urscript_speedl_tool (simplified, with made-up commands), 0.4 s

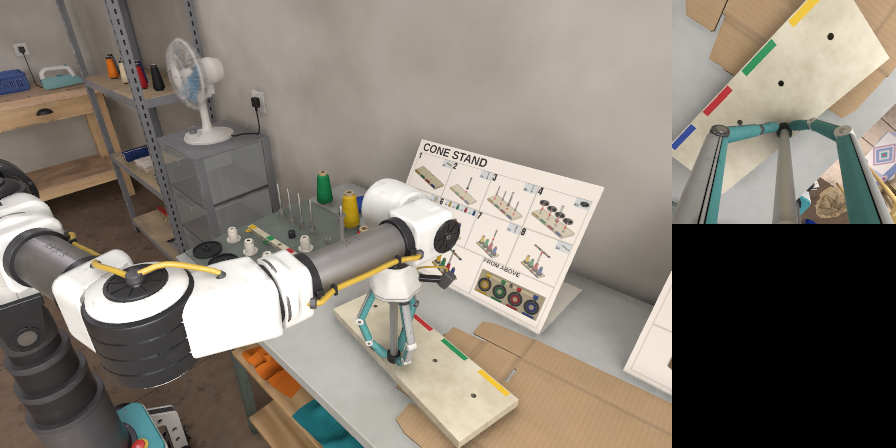R 68 590 549, 0 100 -1, -66 0 -75, 20, tips 0 -15 198, 14 7 199, -14 10 199. Base. Camera 630, -3 50 87, 100 6 0

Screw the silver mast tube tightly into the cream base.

speedl(in_tool([0.002, 0.000, -0.001, -0.01, 0.00, 1.96]), a=5)
rq_move(248)
set_thumb([0.000, 0.000, 0.000])
set_index([0.000, 0.000, 0.000])
set_middle([0.000, 0.000, 0.000])
set_base([0.000, 0.000, 0.000])
